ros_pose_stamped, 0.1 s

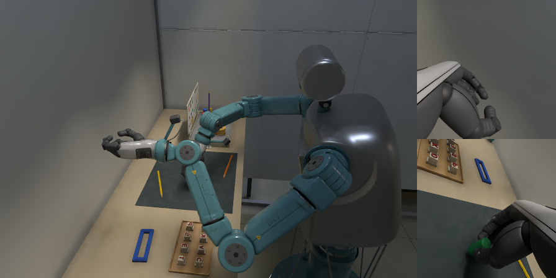R 560 48 55, 0 -1 -100, 50 87 0, 13, tips 15 33 124, 21 61 125, 4 60 126. L 696 310 358, 90 -43 7, -43 -90 2, 7, tips 18 -31 106, 18 -63 108, 6 -44 74. Base. Camera 213 941 776, 27 -82 -50, -95 -30 -1
right_pose: {position: {x: 0.5604, y: 0.0480, z: 0.0550}, orientation: {x: 0.257, y: 0.966, z: -0.003, w: 0.002}}
right_gripper: {position: 0.0130}
right_thumb: {thumb_x: 0.0153, thumb_y: 0.0325, thumb_z: 0.1242}
right_index: {index_x: 0.0213, index_y: 0.0612, index_z: 0.1253}
right_middle: {middle_x: 0.0044, middle_y: 0.0600, middle_z: 0.1256}
left_pose: {position: {x: 0.6955, y: 0.3104, z: 0.3584}, orientation: {x: 0.668, y: -0.144, z: 0.711, w: 0.165}}
left_gripper: {position: 0.0069}
left_thumb: {thumb_x: 0.0177, thumb_y: -0.0313, thumb_z: 0.1060}
left_index: {index_x: 0.0179, index_y: -0.0628, index_z: 0.1080}
left_middle: {middle_x: 0.0064, middle_y: -0.0437, middle_z: 0.0743}
base: {forward: 0.0000, left: 0.0000, turn_left: 0.000}

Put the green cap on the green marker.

right_pose: {position: {x: 0.5537, y: 0.0148, z: 0.0890}, orientation: {x: 0.257, y: 0.966, z: -0.002, w: -0.002}}
right_gripper: {position: 0.0006}
right_thumb: {thumb_x: 0.0154, thumb_y: 0.0397, thumb_z: 0.1223}
right_index: {index_x: 0.0207, index_y: 0.0570, index_z: 0.1243}
right_middle: {middle_x: 0.0039, middle_y: 0.0567, middle_z: 0.1240}
left_pose: {position: {x: 0.6955, y: 0.3100, z: 0.3584}, orientation: {x: 0.668, y: -0.144, z: 0.711, w: 0.165}}
left_gripper: {position: 0.0073}
left_thumb: {thumb_x: 0.0177, thumb_y: -0.0311, thumb_z: 0.1066}
left_index: {index_x: 0.0179, index_y: -0.0627, index_z: 0.1079}
left_middle: {middle_x: 0.0064, middle_y: -0.0438, middle_z: 0.0744}
base: {forward: -0.0001, left: 0.0001, turn_left: 0.000}
